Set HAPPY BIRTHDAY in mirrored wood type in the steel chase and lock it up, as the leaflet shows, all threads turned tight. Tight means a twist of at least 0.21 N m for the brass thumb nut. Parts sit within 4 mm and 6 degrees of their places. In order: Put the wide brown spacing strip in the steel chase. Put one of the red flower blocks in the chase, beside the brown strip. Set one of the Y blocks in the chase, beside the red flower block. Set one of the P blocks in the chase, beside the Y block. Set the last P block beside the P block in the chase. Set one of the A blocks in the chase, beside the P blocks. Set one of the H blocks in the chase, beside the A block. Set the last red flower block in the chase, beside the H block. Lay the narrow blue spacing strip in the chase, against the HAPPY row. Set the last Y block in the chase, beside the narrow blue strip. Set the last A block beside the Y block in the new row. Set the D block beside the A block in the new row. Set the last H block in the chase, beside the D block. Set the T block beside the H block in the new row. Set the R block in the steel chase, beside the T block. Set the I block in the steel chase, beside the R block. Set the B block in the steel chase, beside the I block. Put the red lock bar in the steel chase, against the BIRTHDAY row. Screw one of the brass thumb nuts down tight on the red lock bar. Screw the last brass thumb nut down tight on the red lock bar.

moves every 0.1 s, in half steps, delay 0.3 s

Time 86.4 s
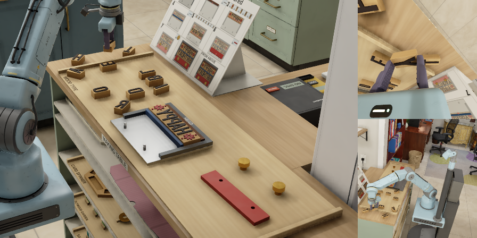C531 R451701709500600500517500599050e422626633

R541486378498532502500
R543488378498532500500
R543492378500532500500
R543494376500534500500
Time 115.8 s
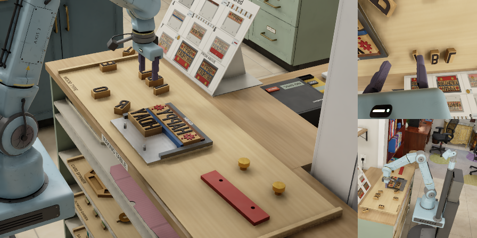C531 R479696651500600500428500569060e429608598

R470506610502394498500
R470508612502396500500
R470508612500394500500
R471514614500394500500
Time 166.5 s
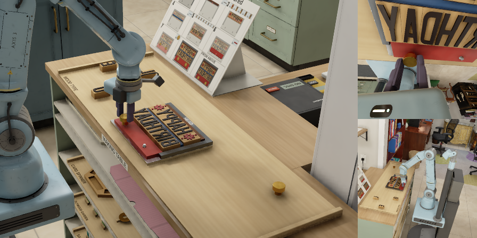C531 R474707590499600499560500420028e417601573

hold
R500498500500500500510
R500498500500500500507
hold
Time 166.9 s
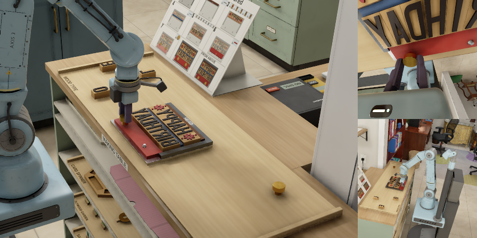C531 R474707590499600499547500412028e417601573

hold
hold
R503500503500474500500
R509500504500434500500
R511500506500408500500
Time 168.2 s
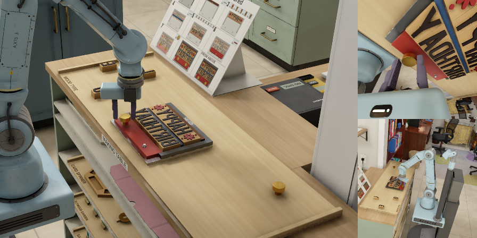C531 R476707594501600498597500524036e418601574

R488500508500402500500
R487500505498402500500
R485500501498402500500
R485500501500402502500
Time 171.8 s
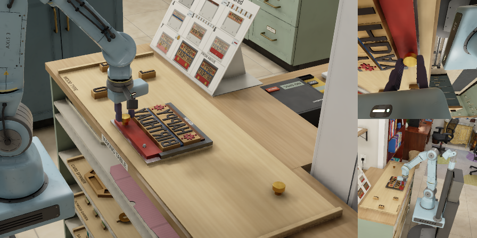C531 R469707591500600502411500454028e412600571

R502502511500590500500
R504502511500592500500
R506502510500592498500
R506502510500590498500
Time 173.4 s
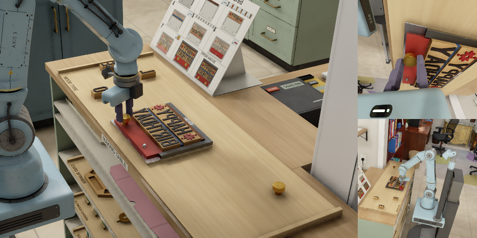C531 R474707596502600498573500568028e418601574

R501502486500604498500
R499502487500604498500
R497502487500606498500
R494502489500604498500
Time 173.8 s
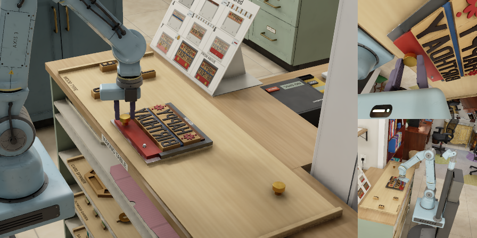C531 R475707593500600498600500496028e418601574

R492502490500604498500
R493502492500576498500
R497502497498534498500
hold
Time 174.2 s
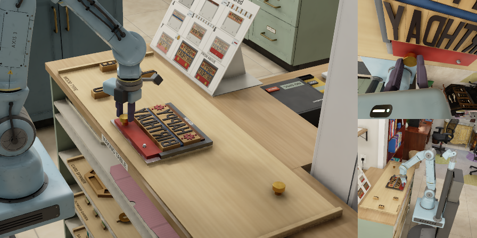C531 R474707591499600499567500426028e417601574

hold
R500502500500500500510
R500502500500500500507
hold
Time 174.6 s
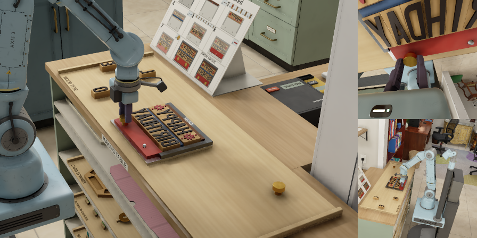C531 R474707590499600499546500411028e417601574

hold
hold
R504500501500472500500
R509498504500432500500
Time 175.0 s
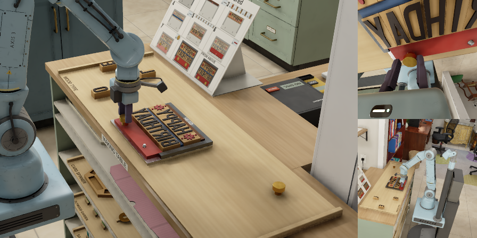C531 R474707590499600499546500411035e417601574

R511496506500406500500
R510498512500398500500e509500496
R507500514498398500500
R503500513498396500500
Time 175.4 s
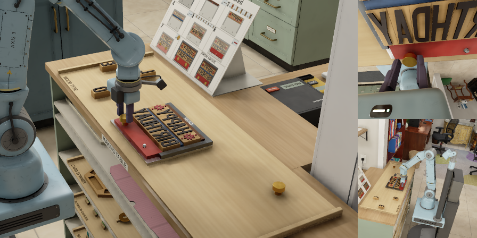C531 R475707590499600499566500425035e417601574

R499500516500396500500
R497500516500396502500
R493500513500396502500
R491500512500398500500
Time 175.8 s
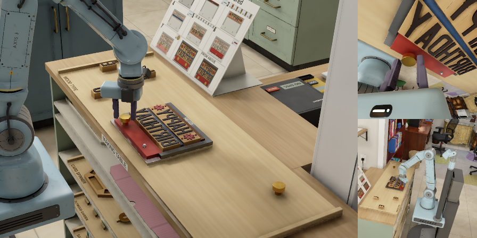C531 R476707594501600498600499504035e419601574

R490500510500400500500
R488500508500400500500
R487500505500400500500
R485500503498402500500
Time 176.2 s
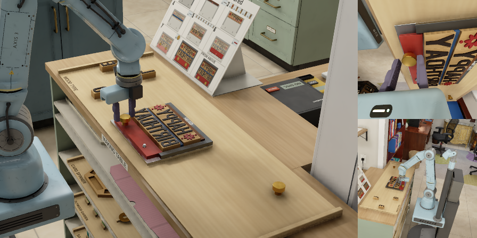C531 R474707597502600499568500574035e418601573

R486500499498404500500
R486500497500404500500
R489500495500408500500
R489500494500408502500
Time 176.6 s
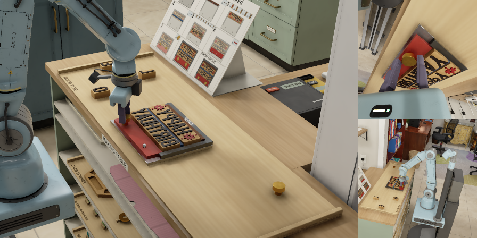C531 R471707597503600500499500600035e415601573

R490500492500408502500
R492500490500410500500
R492500488500412500500
R497500487500412500500
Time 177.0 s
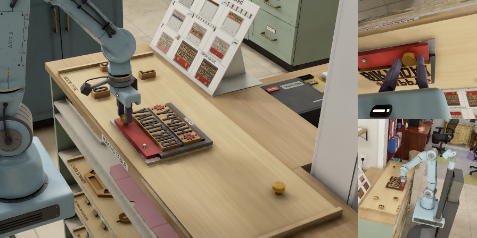C531 R469707596501600501433500575035e413600572

R499500487500412500500
R499500487500412500500
R501500486500410500500
R505500487500408500500
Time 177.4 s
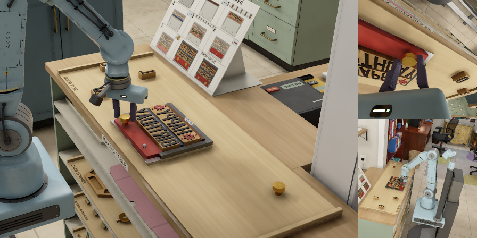C531 R468707594501600502401500516035e412600571

R506502489500408500500
R508502490500408500500
R512500492500406500500
R513500497500414500500
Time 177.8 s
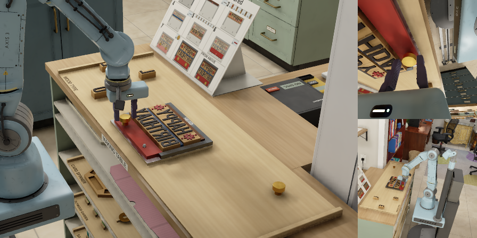C531 R468707591500600501414500449035e412600571

R509500498500446500500
R502500498500482500500
hold
hold
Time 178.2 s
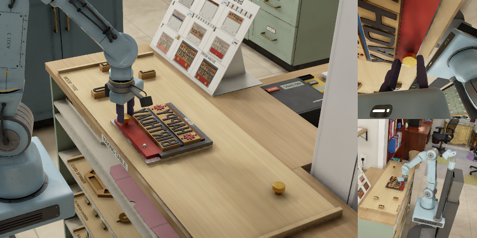C531 R471707590499600501462500407035e414600571

R500500500500500500465
hold
hold
hold
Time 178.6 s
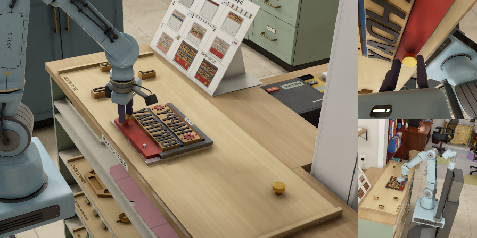C531 R471707589499600501466500406034e414600571

hold
hold
R496500499500522500500
R493500503500562500500
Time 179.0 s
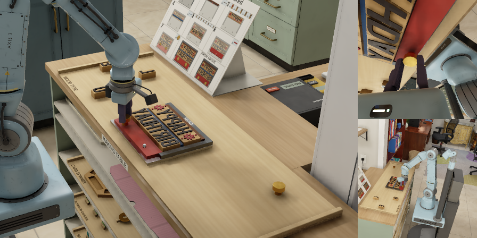C531 R471707590499600501466500406028e415600571

R490500506500586500500
R492500508500594500500
R492500508500592500500
R496500509500590500500
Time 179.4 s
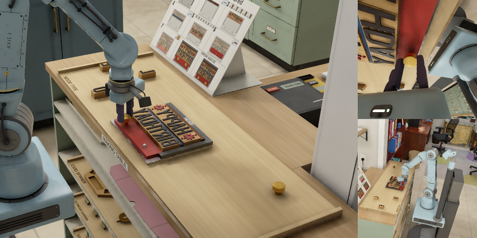C531 R470707590499600501433500426028e414600571

R495500511500592500500
R497500512500592498500
R500500510500590500500
R502500511500590500500
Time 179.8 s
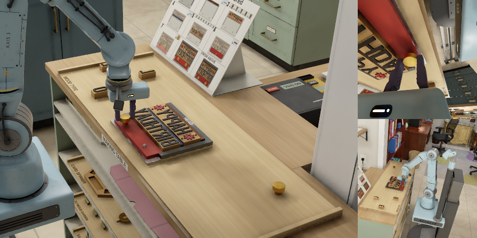C531 R468707593500600501401500488028e413600571

R504500511500592498500
R506500510500592498500
R508500508500592498500
R509500506500592498500
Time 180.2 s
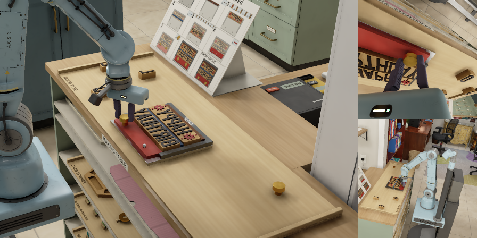C531 R469707595501600501416500554028e413600572

R511500506500592498500
R511500505500592500500
R512500503500594500500
R513500499500596500500
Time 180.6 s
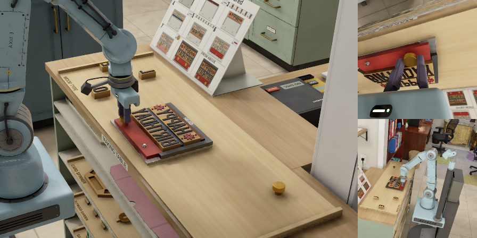C531 R471707597502600501471500596028e415601573

R513500497500598500500
R511500494500600500500
R510500494500600498500
R508500492500600500500
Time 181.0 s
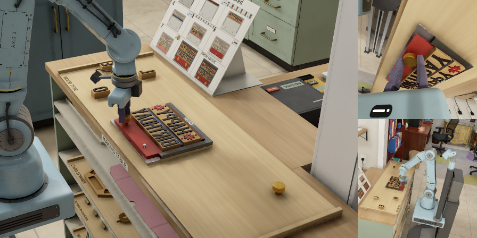C531 R473707597502600499534500594028e416601573

R506500489500602500500
R505500489500604500500
R503500488500604498500
R501500488500604498500
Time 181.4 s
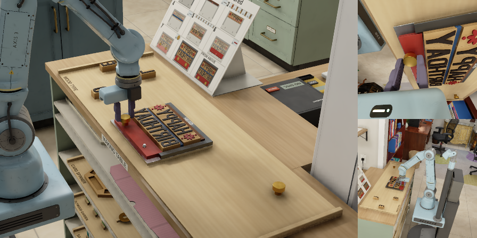C531 R475707595501600498594500535028e418601574

R499500487500604498500
R496500489500604498500
R494500490500604498500
R492500492500594498500
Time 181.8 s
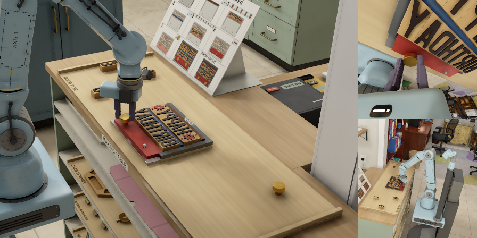C531 R475707592499600498591500458028e418601574

R495500495500556498500
hold
hold
R500500500498500500510
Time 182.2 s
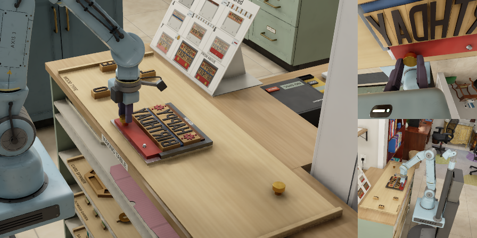C531 R474707590499600499548500412028e417601574

R500500500498500500507
hold
hold
hold
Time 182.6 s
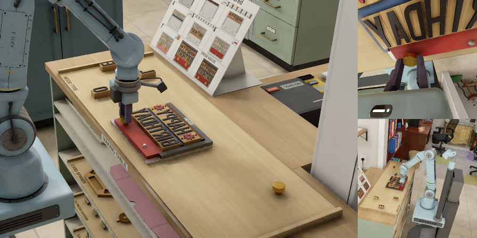C531 R474707590499600499547500412035e417601574

R503500503500474500500
R509498504500432500500
R511498506500408500500
R510500510500400500500
